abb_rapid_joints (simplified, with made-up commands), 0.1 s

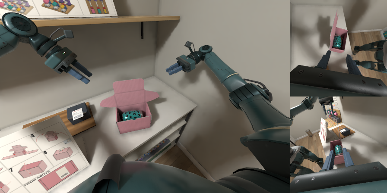R joints 67 47 -42 54 126 -98 -77, 556 -287 1171, 2 92 -40, 100 -2 -1, 27. L joints 96 38 -77 77 118 -86 -48, 531 120 1211, -4 -55 -83, -100 3 2, 49. Torso joints 487. Base. Head -15 41. Camera 110 -22 1423, 72 -20 -66, -27 -96 0
T_ROB_R: MoveAbsJ [67.4,46.7,-42.2,54.3,126.0,-97.5,-76.6], v10, fine, tool0;
T_ROB_R: g_MoveTo 27.1;
T_ROB_L: MoveAbsJ [96.4,37.6,-77.5,76.6,117.9,-86.2,-48.2], v10, fine, tool0;
T_ROB_L: g_MoveTo 49.2;
Set_torso [487.4];
Set_base [0.0,0.0,0.0];
Set_head [-15.4,41.3];

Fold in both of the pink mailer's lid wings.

T_ROB_R: MoveAbsJ [67.4,46.6,-42.2,54.2,125.9,-97.5,-76.6], v10, fine, tool0;
T_ROB_L: MoveAbsJ [96.4,37.6,-77.4,76.5,117.9,-86.2,-48.2], v10, fine, tool0;
Set_torso [483.4];
Set_base [0.1,-0.1,0.0];
